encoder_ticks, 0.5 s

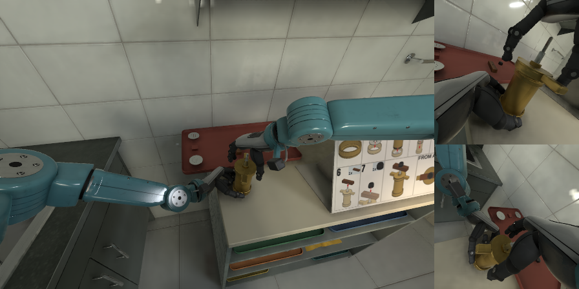R joints 118 55 -106 128 68 -55 49, 476 -150 109, 1 0 -100, 84 54 0, 85, tips 15 -3 124, 24 97 125, 7 96 125. L joints 96 12 -125 95 137 25 27, 480 -147 13, -23 -88 -42, -97 26 -1, 37, tips 14 -10 124, 14 -77 125, 6 -45 62. Torso joints 231. Base. Head -10 40. Camera 184 -15 455, 75 -13 -64, -17 -98 0
3391,2671,840,3504,2827,1419,2610,85,15,-3,124,24,97,125,7,96,125,3139,2185,628,3125,3609,2334,2360,37,14,-10,124,14,-77,125,6,-45,62,231,0,0,2048,1934,2503

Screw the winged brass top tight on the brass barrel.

3452,2672,823,3403,3039,1331,2429,85,15,-3,124,23,96,125,7,97,125,3136,2185,628,3122,3609,2332,2361,22,17,-44,118,19,-45,116,6,-45,62,232,0,0,2048,1934,2504
